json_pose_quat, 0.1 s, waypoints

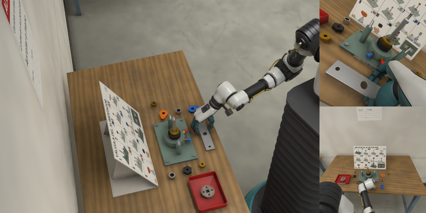R 371 -347 16, 3 8 -100, 96 -27 0, 37, tips 15 21 125, 24 72 126, 7 72 125, -10 40 66, -21 39 60. Base. Camera 1062 681 1562, -28 -61 -74, -88 48 -5
{"arm": {"position": [0.371, -0.347, 0.016], "rotation": [0.024, -0.798, -0.602, -0.035], "gripper": 0.037, "thumb": [0.015, 0.021, 0.125], "index": [0.024, 0.072, 0.126], "middle": [0.007, 0.072, 0.125], "ring": [-0.010, 0.040, 0.066], "little": [-0.021, 0.039, 0.060]}, "base": [0.000, 0.000, 0.000]}

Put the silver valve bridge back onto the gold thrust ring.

{"arm": {"position": [0.371, -0.348, 0.015], "rotation": [0.025, -0.798, -0.602, -0.034], "gripper": 0.019, "thumb": [0.019, 0.059, 0.111], "index": [0.022, 0.054, 0.120], "middle": [0.006, 0.054, 0.118], "ring": [-0.010, 0.040, 0.062], "little": [-0.020, 0.039, 0.055]}, "base": [0.000, 0.001, 0.000]}
